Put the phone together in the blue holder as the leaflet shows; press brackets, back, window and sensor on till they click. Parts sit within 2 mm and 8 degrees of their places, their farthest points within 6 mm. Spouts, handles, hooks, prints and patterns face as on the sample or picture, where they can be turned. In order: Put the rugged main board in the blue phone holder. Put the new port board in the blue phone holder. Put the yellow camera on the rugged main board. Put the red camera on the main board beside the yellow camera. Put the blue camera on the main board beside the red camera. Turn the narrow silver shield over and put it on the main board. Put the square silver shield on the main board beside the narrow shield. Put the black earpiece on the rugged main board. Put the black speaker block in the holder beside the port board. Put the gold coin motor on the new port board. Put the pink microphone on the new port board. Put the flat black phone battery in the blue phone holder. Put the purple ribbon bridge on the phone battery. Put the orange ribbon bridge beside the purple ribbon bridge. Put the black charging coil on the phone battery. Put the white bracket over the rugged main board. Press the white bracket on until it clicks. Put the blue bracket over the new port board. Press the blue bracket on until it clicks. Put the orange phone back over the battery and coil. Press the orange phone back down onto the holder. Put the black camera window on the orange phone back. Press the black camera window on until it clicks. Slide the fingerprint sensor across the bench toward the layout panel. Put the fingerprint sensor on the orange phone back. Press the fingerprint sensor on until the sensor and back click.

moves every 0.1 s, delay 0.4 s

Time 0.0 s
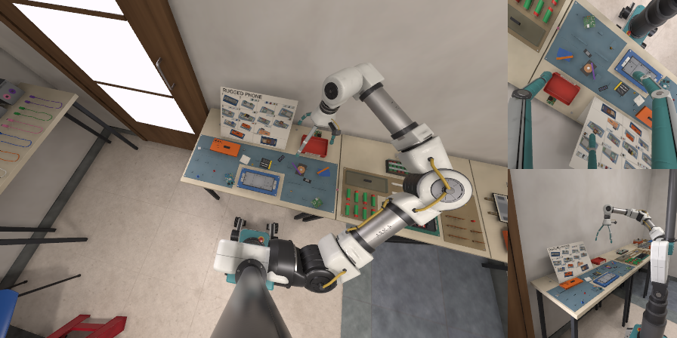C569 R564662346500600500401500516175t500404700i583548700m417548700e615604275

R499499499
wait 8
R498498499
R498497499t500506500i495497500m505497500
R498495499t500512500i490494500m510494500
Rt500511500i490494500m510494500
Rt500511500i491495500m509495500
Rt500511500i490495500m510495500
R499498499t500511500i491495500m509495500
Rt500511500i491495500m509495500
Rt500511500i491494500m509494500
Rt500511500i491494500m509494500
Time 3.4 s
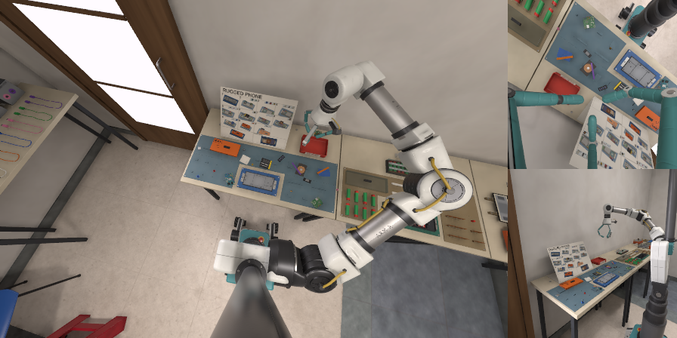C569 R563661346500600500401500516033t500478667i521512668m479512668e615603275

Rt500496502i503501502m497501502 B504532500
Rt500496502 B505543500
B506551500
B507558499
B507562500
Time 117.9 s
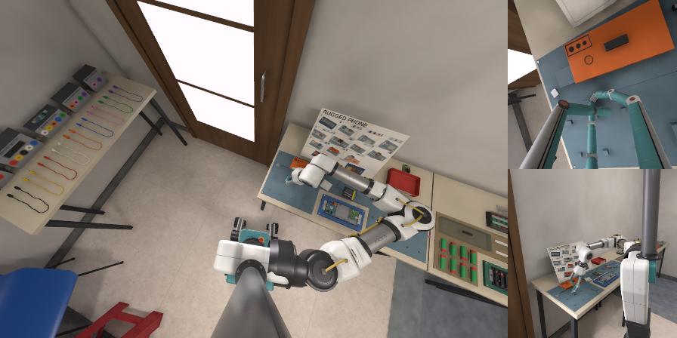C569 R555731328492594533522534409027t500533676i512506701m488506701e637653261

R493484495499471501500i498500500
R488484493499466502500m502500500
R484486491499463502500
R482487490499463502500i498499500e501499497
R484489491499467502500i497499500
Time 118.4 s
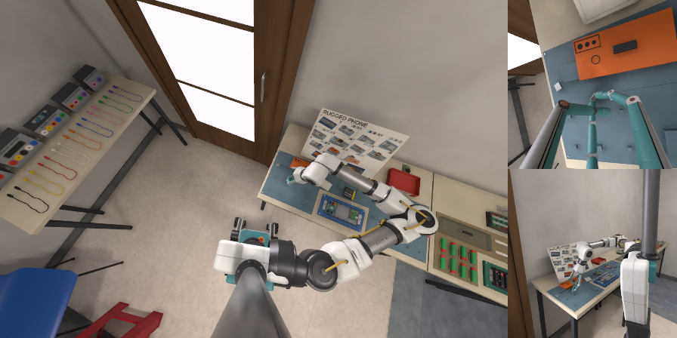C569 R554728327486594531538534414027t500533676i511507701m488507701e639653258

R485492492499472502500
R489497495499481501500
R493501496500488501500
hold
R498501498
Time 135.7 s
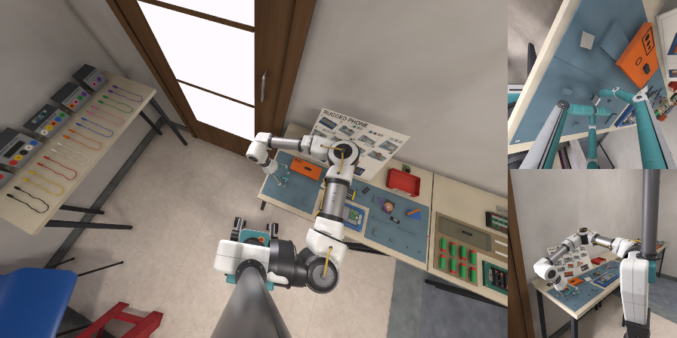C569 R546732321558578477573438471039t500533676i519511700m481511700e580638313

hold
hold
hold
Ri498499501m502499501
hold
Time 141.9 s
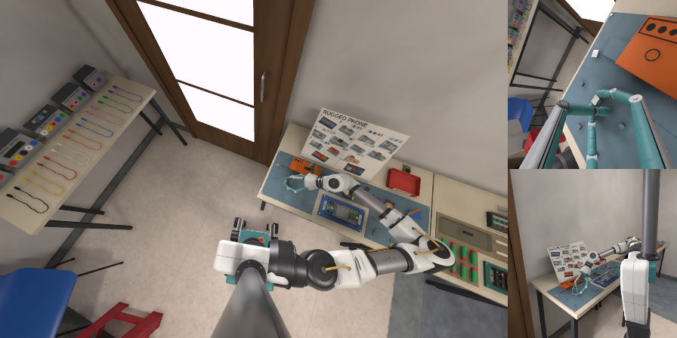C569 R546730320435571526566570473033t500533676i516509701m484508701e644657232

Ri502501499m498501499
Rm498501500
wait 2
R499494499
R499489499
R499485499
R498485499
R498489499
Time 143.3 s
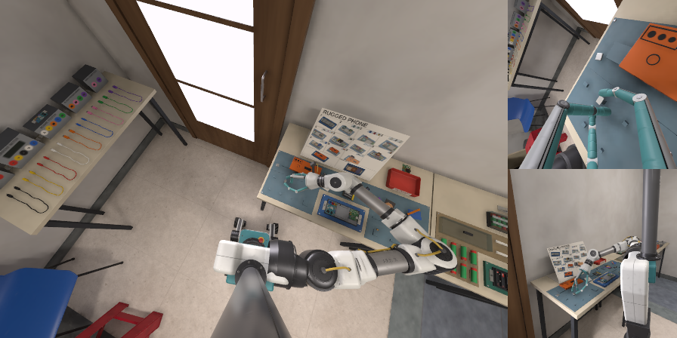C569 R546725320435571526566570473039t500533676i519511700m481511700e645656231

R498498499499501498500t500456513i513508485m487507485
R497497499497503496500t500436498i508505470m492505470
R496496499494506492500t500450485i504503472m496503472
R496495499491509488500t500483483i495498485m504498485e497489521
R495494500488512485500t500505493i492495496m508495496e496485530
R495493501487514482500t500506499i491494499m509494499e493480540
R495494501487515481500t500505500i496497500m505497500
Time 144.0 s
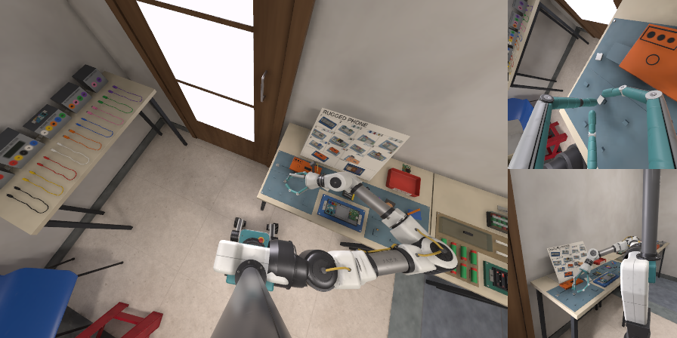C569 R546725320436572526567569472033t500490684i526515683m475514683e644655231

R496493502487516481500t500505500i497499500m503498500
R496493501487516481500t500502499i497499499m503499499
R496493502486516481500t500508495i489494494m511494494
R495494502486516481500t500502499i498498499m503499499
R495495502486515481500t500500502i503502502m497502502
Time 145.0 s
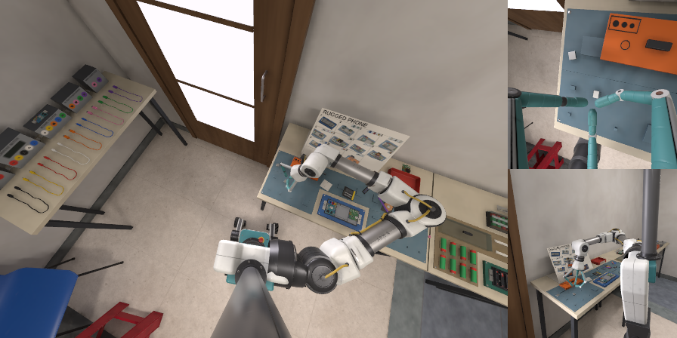C569 R547723320482598511568520430016t500484666i512507666m489507666e634640267

R499519499
R500520499
R499518499
hold
R499506499
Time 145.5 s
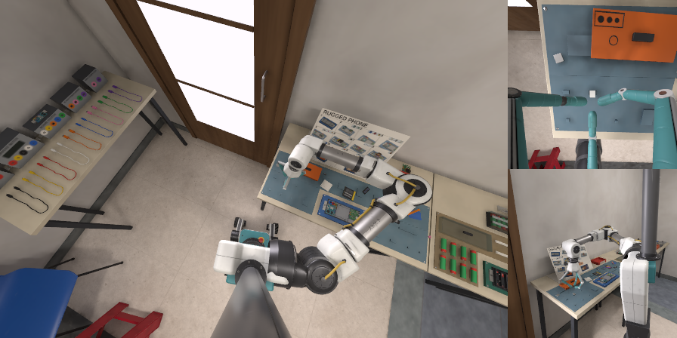C569 R547725320500600500560500420021t500483667i514509667m486509667e625635280

hold
hold
hold
hold
hold
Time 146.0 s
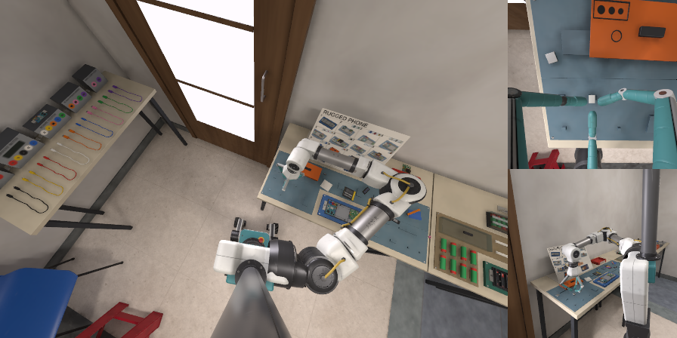C569 R547731320500600500560500420021t500483667i514509667m486509667e624638281

R499502499
R498506500
R498510500
R498513500
R499513499
R499511499
hold
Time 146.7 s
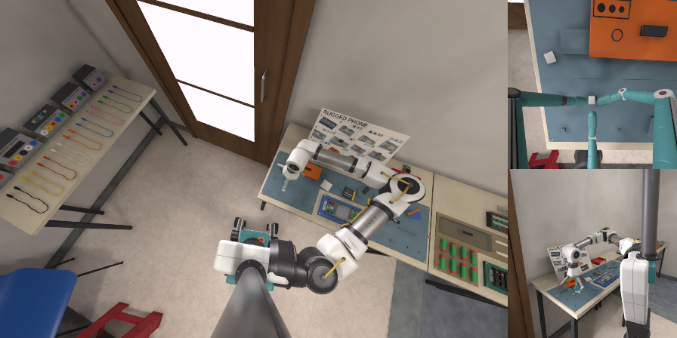C569 R547733320500600500560500420021t500483667i514509667m486509667e624639282

R499503499
R499501499500499500500
hold
hold
hold
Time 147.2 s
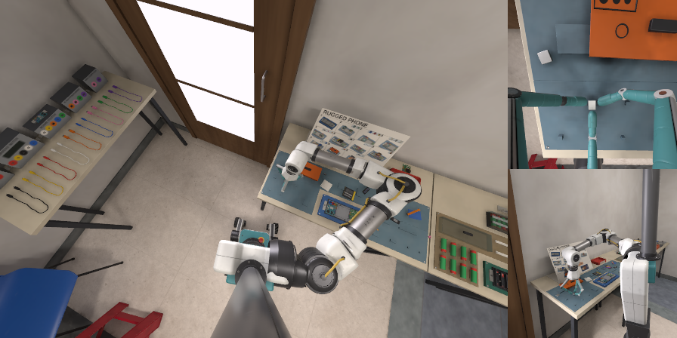C569 R547737320500600500560500420021t500483667i514509667m486509667e624641283

Rt500502500i498498500m502499500
Rt500505500i496497500m504497500
hold
Rt500505500i496498500m504497500
Rt500501500i499500500m501500500
Ri498499499m501499499
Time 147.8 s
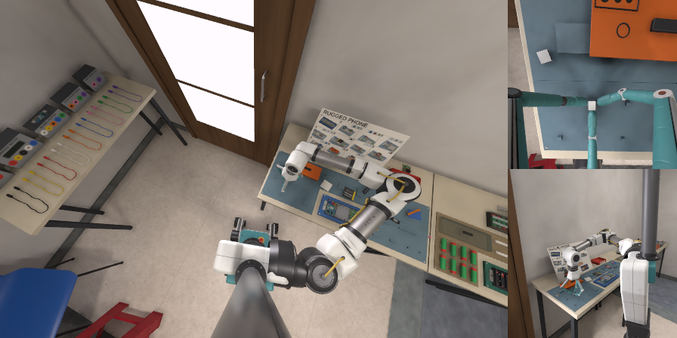C569 R547738320500600500560500420018t500485667i513508667m487508667e624641283

Rt500500499
Rt500502499i498498499m502499499
hold
hold
R499498500
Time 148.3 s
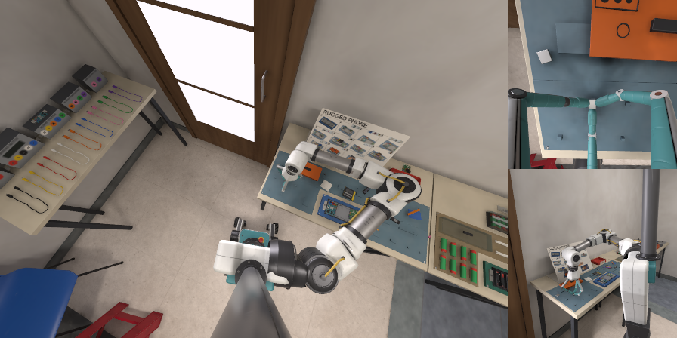C569 R547738320500600500560500420011t500488667i511507668m490506667e624641283

R499496500
R499493500
R499490499
R500485498e504492494
R502481496e506490491
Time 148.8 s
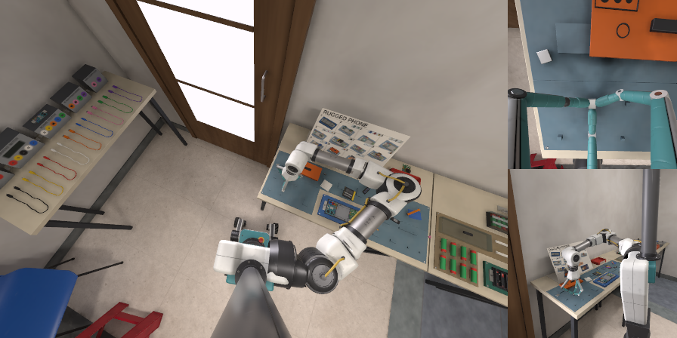C569 R547738320500600500560500420011t500488667i511507668m490505667e624641283

R510477490
R521475481500501500500
R535481470
R547489461
R554496455
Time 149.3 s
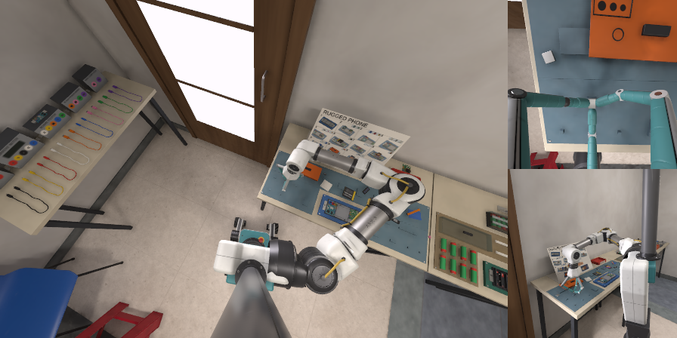C569 R548733320500600500560500420011t500488667i511507668m490505667e624639282

R558499452e536515415
R558500451499501499500
R557500451
R557500451
R557500452500501499500
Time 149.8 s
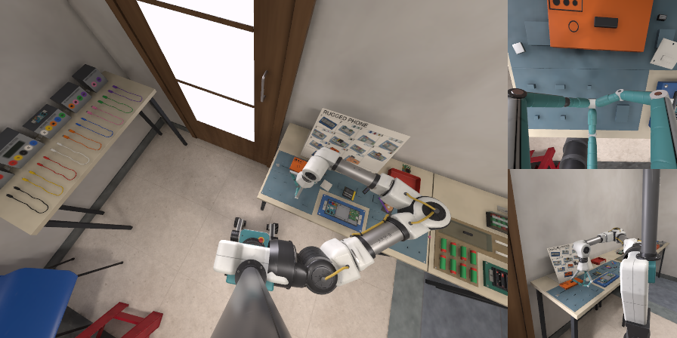C569 R564728307500600500560500420011t500488667i511507668m490505667e636639262

R556500453
R553500455
R545502461499501499500e486530421
R535504469
R522509481
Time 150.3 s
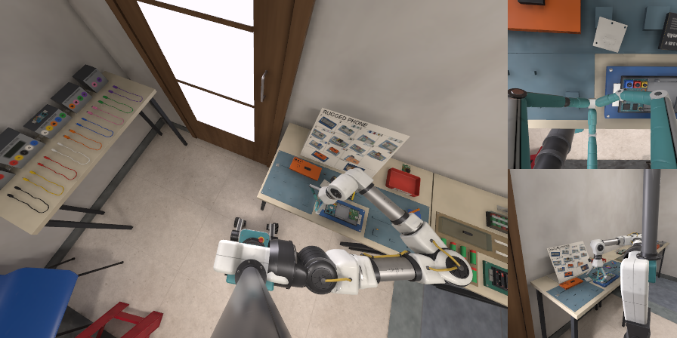C569 R588728288500600500559500419011t500488667i511507668m490506667e645649225

R511511490
R504509496i497498498m501500500
hold
hold
hold
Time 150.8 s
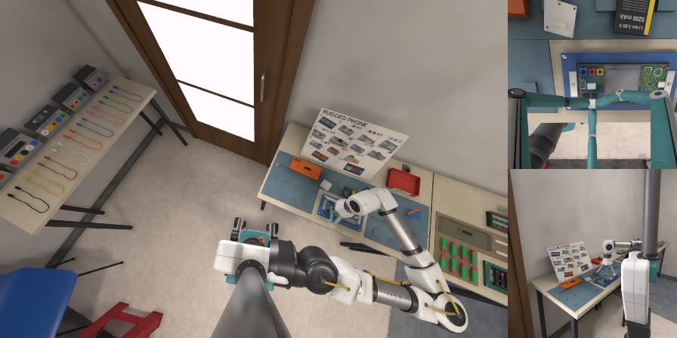C569 R603730275500600500558500419011t500488667i511507668m490506667e640659196

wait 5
R499499500
hold
hold
R498498500
hold
hold
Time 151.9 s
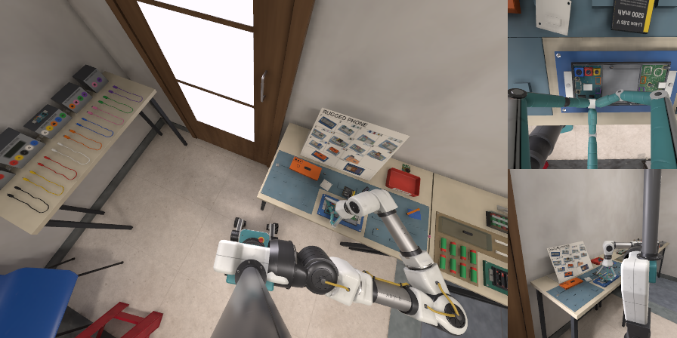C569 R604732275501600499558499419011t500488667i510507667m490506667e640660194

hold
R499502500500499500500
R499504501500498500500
R500506501
R499505501
R499504500
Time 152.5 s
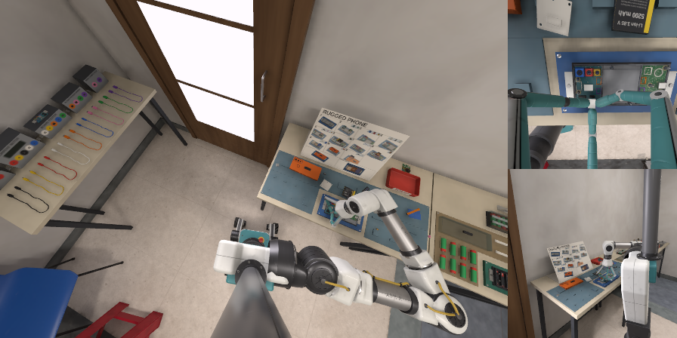C569 R604732275501600499558499419011t500488667i510507667m490506667e640660195

R499503500
hold
hold
hold
R499499499t500501500i499499500
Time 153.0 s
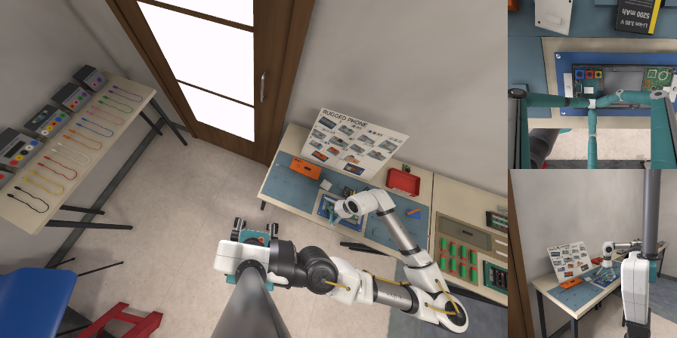C569 R604734275501600499559499420011t500488667i510507667m490506667e640659195

R499498499t500500501i500500501m501500500
Rt500499500i501500500m499501500
Rt500498500i502501500m498501500
R499496500t500498500
R498494500t500498500m498501500
R498492500
R499492499
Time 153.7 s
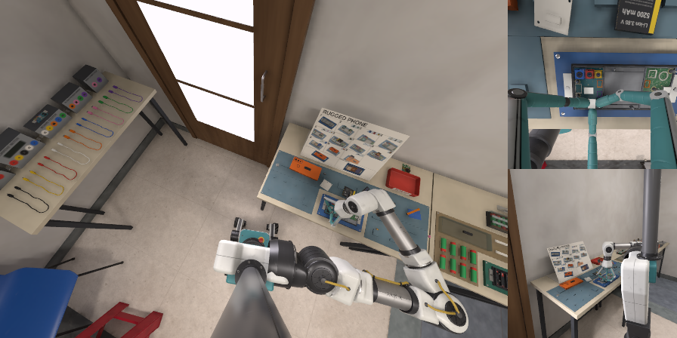C569 R604735275501600499559499420011t500488668i510507668m491506667e640659195

R499494499i500499500
hold
hold
hold
hold
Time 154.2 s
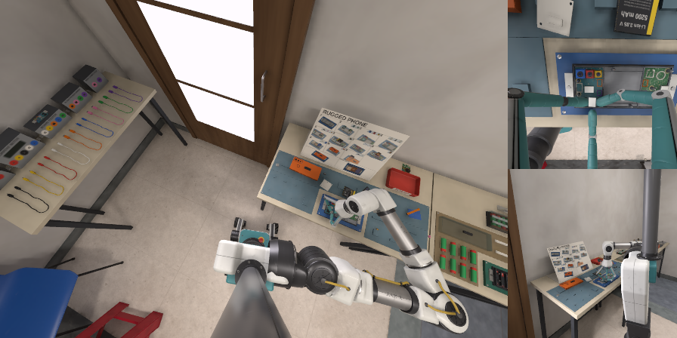C569 R604733275501600499559499420016t500485667i512508668m488507667e640659195

R499499500t500505500i495497500m504497500
hold
R499499501t500505500i495497499m504497500
Rt500505500i495497499m504498500
R499502500t500505500i496497500m504498500
R499505499t500505500i496498500m504498500
R499508499t500501499i499499499m501500499
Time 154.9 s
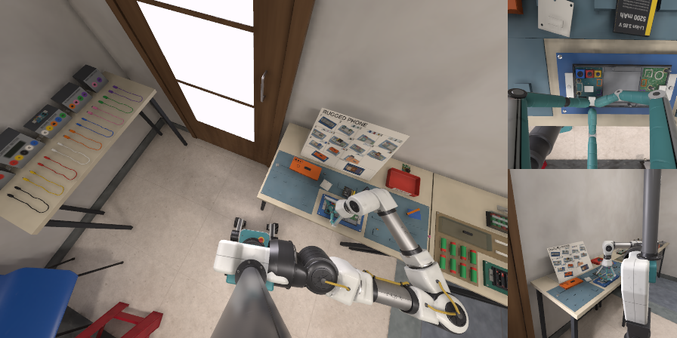C569 R604732275501600499559499420008t500490667i508505668m491505667e640659195

R499510499t500503498i496498498m504498498
R499510499
R499510499t500504498i494497497m505497497
R499509499t500506497i491494495m509495495
R499509499t500507497i489493495m510494495
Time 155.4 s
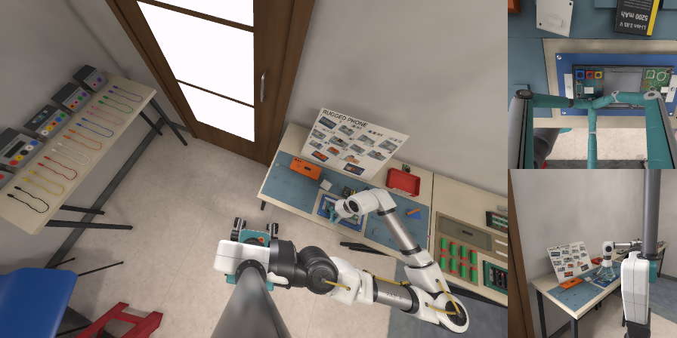C569 R604734276501600499559499420000t500494668i505503668m494504668e640659195

hold
Ri489494496
hold
hold
R500500498t500504499i492495497m507495497
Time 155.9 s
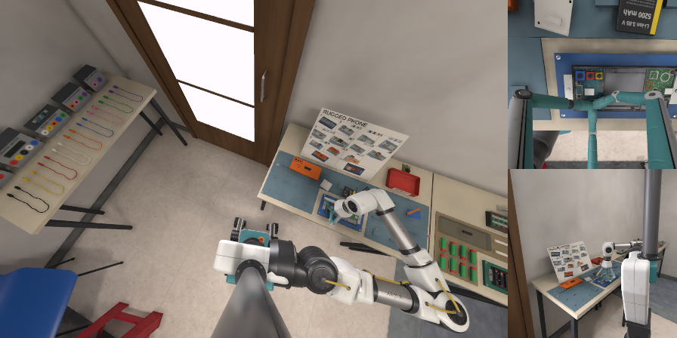C569 R605735276501600500559499420000t500497665i505503666m494504666e641659196

R499492499t500496501i500499500m500499500e499505495
R497481502500502500500t500488503i509505502m492504502
R491472507500506500500t500486502i512507501m489506501
R477474522500513500500i510506501
R462483537500520500500
R451492550500526500500
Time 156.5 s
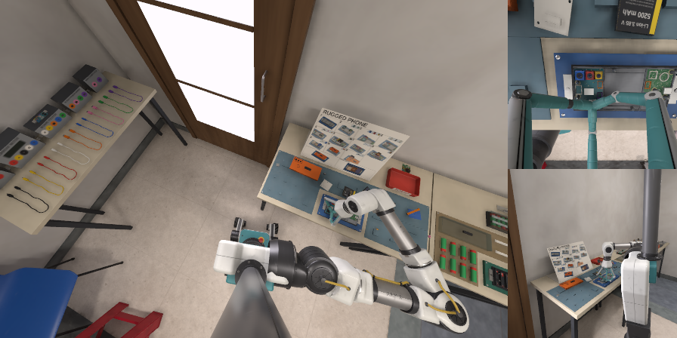C569 R604735276500600499559499419000t500493666i505503666m494503666e641659195

R445496555500528500500
R442498557500530500500e496466601
R441499557500530500500e488469597
R442499558501530500500e478473594
R442499558501530500500e472480588
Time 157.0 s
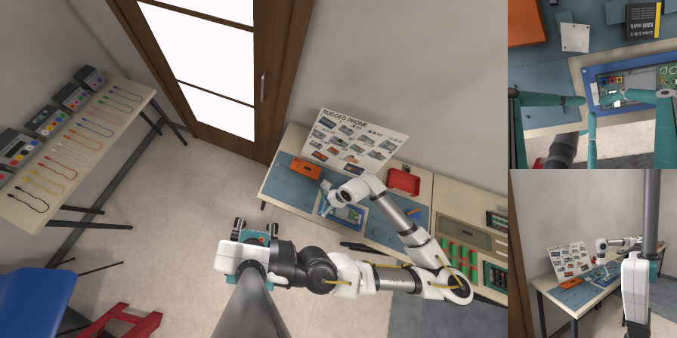C569 R593727288501600499540499408025t500481667i516510667m484509667e644653213

R442499558501530500500e467485582
R442499558501531501500e460486577
R442498558501531501500e457491571
R442499557501530501500e454492565
R443500556501529500500e452496560
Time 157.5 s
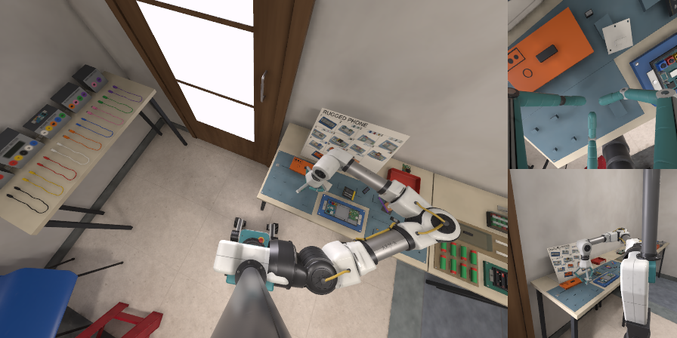C569 R571727311501600499499499400025t500481667i517510667m484509667e639639254

R446500554501528500500
R455505544501524500500
R467511532501519500500
R481515518501512500500
R491515508
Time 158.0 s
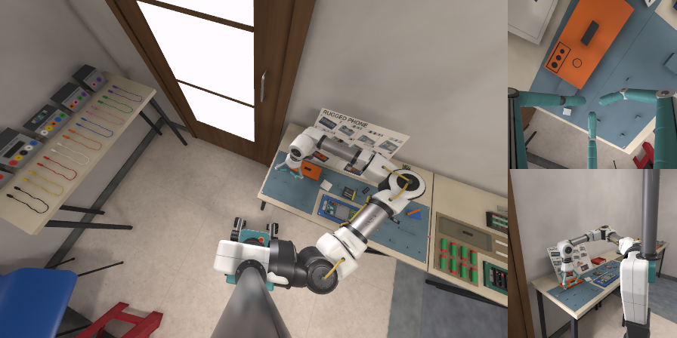C569 R549727335500600498459499409025t500481667i517510667m484509667e622635284

R496511502
hold
hold
hold
hold
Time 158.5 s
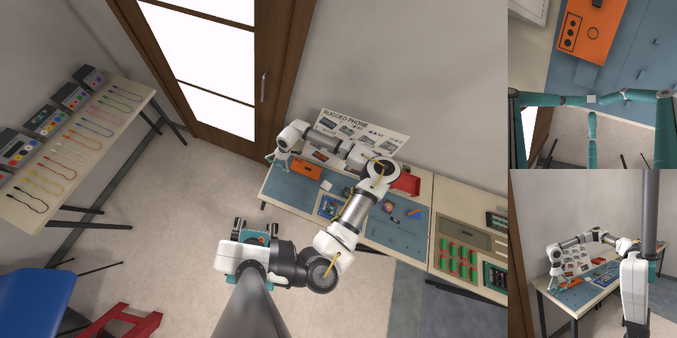C569 R539732345500600499440499420025t500481667i517510667m484509667e610637297

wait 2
R499503499
R499507499
R499511499
R499513500
R498513499
R498512499501500500500
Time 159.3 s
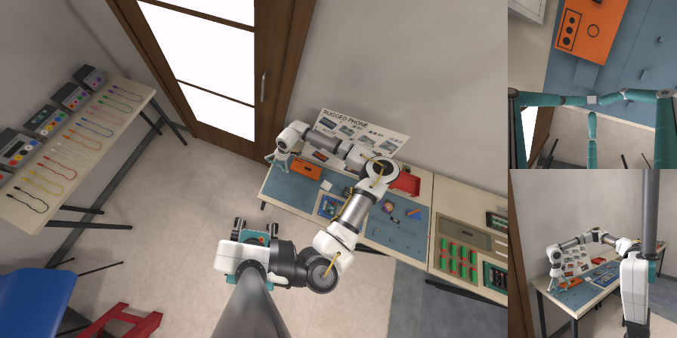C569 R538733345500600499440500420025t500481667i517510667m484509667e609638297

hold
hold
hold
hold
Rt500503500i498499500m502499500
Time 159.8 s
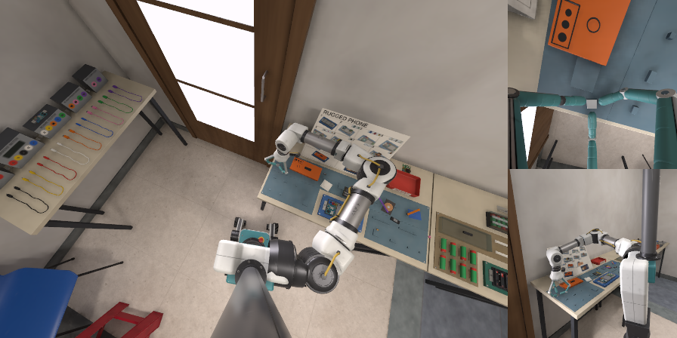C569 R538739345500600499440500420025t500481667i517510667m484509667e609641298

Rt500505500i496498500m504498500
Rt500505500i496498500m504498500
Rt500505500i496497500m504498500
Rt500505500i500500501m500500501
Rt500501499i498499499m502499499
Rt500499499
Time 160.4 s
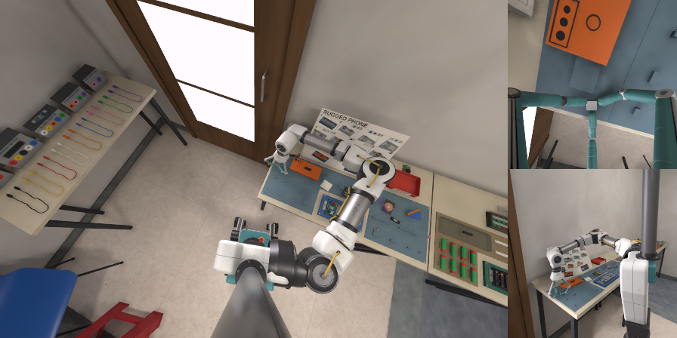C569 R538740345500600500440500420020t500484667i515509667m486508667e609641298

hold
hold
hold
hold
R499497500
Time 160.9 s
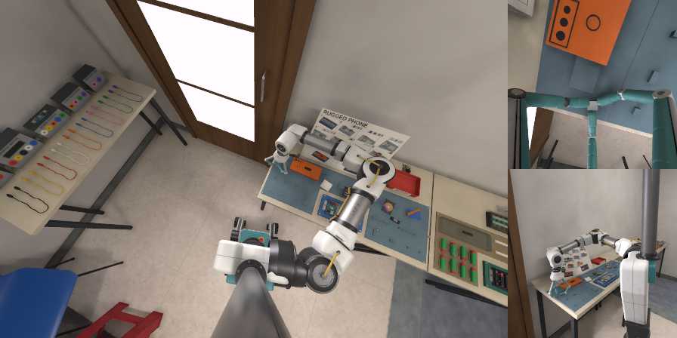C569 R538740346500600500440500420016t500488667i514508668m487507668e609641298

R499493499
R500489499
R500483498500501500500
R503479496
R511473487500503500500
R521470476500504500500
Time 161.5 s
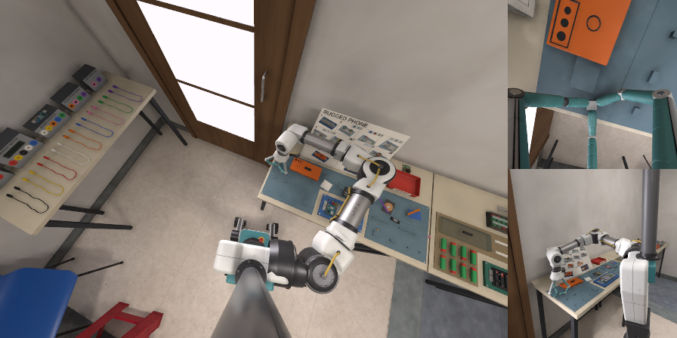C569 R538739345500600500440500420016t500487667i513508667m488507667e609641298

R534475461500506500500e538487461
R544485450499506500500e546493450
R550494443499507500500e549498441
R552499440499507500500
R553499439499507500500
